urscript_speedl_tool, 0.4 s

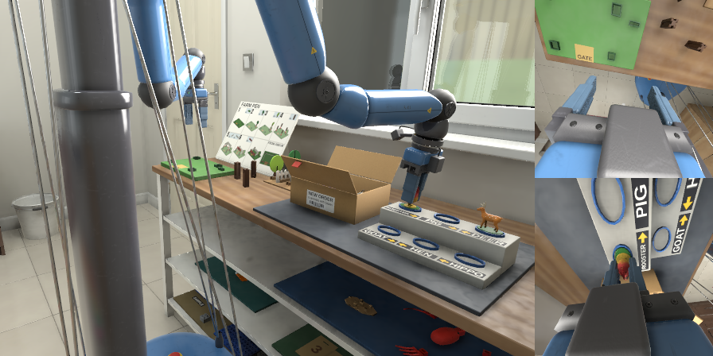R 362 269 851, -9 99 11, -77 0 -64, 20. L -259 162 1337, 0 100 0, 64 0 -77, 94. Base. Camera 372, 1 26 96, 100 -3 0

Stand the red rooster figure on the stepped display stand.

speedl(in_tool([0.000, 0.000, 0.000, 0.00, 0.00, 0.00]), a=5) # right
rq_move(168) # right
speedl(in_tool([0.000, 0.000, 0.000, 0.00, 0.00, 0.00]), a=5) # left
rq_move(0) # left
set_base([0.000, 0.000, 0.000])
